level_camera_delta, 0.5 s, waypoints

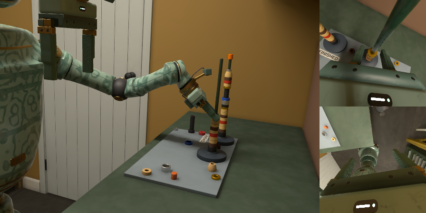R -159 68 534, 0 100 0, -28 0 -96, 110. L 210 262 986, 72 69 -9, -11 0 -99, 46. Base. Camera 428, 1 24 97, 100 -6 0

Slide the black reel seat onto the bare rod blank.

R500500500 L468498531500499500492 B500500500
